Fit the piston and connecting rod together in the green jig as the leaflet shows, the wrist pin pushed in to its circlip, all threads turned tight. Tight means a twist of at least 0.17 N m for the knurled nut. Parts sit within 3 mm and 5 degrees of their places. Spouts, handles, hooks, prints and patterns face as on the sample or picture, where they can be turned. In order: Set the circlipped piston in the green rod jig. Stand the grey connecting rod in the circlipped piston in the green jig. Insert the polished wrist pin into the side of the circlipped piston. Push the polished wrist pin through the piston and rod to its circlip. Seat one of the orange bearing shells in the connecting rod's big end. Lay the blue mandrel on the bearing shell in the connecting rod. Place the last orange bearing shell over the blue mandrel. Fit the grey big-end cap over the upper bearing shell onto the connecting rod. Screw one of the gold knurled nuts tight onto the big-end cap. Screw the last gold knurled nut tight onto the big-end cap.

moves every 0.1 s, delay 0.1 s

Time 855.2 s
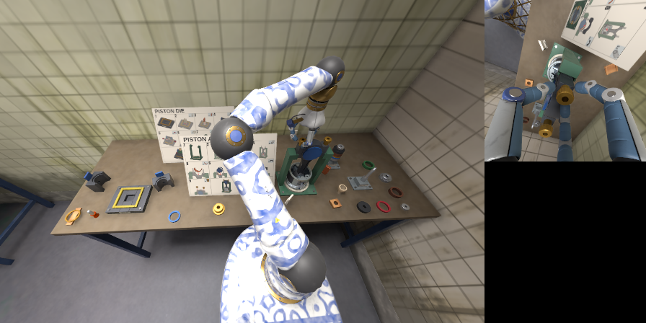C551 R556609369501600501483499599039t500473646i523514646m476514646e493559317

R500499500499446499500
R500500500499446500500
R500500500499446500500
R500500500499446500500
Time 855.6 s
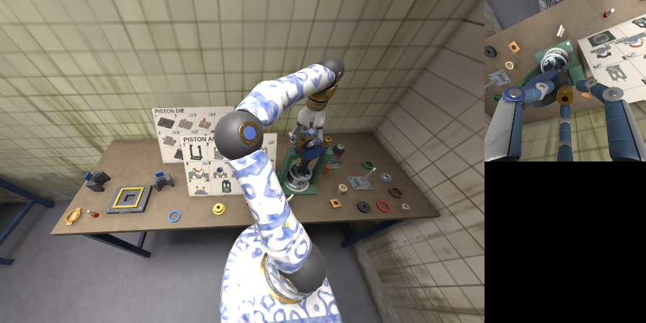C551 R556609369501600501418501557040t500472646i525514647m476514646e498550310

R500500500500446499500
R501500500500446499500
R500499500499446500500e514489488
R500499500499446500500e505497496
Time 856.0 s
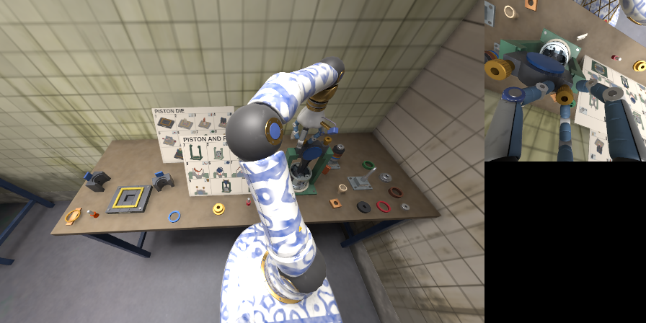C551 R556609369502600502402502481040t500472646i525514647m476514646e505544304

R500500500499446500500e500500499
R500500500500446499500e501498498
R501500500500447500500e501498498
R500500499499446500500e501499499
